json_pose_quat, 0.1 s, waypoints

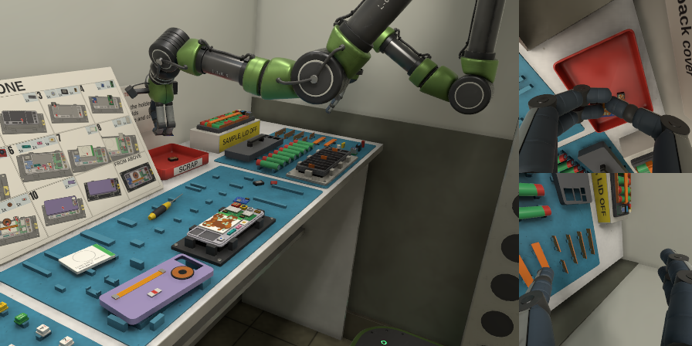R 502 -220 177, 76 0 -64, 64 0 76, 126, tips 0 -75 146, 12 74 147, -12 74 147. L 710 264 95, 8 -5 -100, 87 -49 9, 0, tips 0 8 130, 12 -3 129, -12 -8 131. Base. Camera -71 1110 425, 47 -81 -35, -86 -52 6
{"right": {"position": [0.502, -0.220, 0.177], "rotation": [0.299, 0.642, 0.640, 0.297], "gripper": 0.126, "thumb": [0.000, -0.075, 0.146], "index": [0.012, 0.074, 0.147], "middle": [-0.012, 0.074, 0.147]}, "left": {"position": [0.710, 0.264, 0.095], "rotation": [0.041, 0.863, 0.503, 0.022], "gripper": 0.000, "thumb": [0.000, 0.008, 0.130], "index": [0.012, -0.003, 0.129], "middle": [-0.012, -0.008, 0.131]}, "base": [0.000, 0.000, 0.000]}

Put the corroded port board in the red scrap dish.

{"right": {"position": [0.502, -0.219, 0.178], "rotation": [0.300, 0.642, 0.639, 0.298], "thumb": [0.000, -0.076, 0.146]}, "left": {"position": [0.739, 0.251, 0.047], "rotation": [0.046, 0.870, 0.491, 0.024], "thumb": [0.000, 0.003, 0.126], "index": [0.012, -0.002, 0.128], "middle": [-0.012, -0.001, 0.127]}, "base": [0.000, 0.001, 0.000]}
